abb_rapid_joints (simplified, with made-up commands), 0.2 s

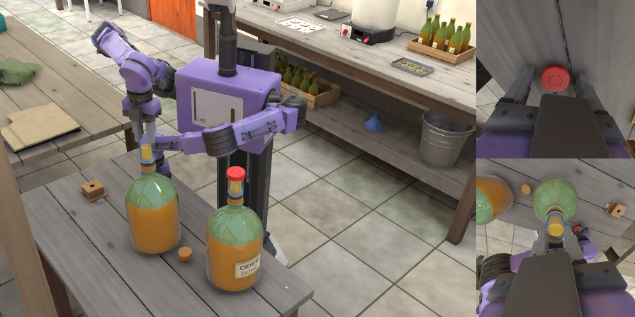R joints 141 19 64 84 -6 -112 84, 467 -53 1099, 0 0 -100, 13 -99 0, 30. L joints 92 -22 66 88 71 77 -52, 258 -184 714, 0 0 -100, 65 -76 0, 75. Torso joints 650. Base. Camera 1377 659 1808, -75 -34 -57, -43 90 2
T_ROB_R: MoveAbsJ [140.9,18.6,64.4,83.9,-6.0,-112.0,83.9], v10, fine, tool0;
T_ROB_R: g_MoveTo 29.9;
T_ROB_L: MoveAbsJ [92.0,-21.9,65.8,88.3,70.9,76.9,-51.9], v10, fine, tool0;
T_ROB_L: g_MoveTo 74.9;
Set_torso [649.6];
Set_base [0.0,0.0,0.0];

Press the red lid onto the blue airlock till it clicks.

T_ROB_R: MoveAbsJ [140.9,18.6,64.4,83.8,-5.9,-112.1,83.8], v10, fine, tool0;
T_ROB_R: g_MoveTo 43.9;
T_ROB_L: MoveAbsJ [92.2,-21.9,65.9,88.4,71.1,77.0,-51.9], v10, fine, tool0;
T_ROB_L: g_MoveTo 34.9;
Set_base [-0.1,0.0,0.0];
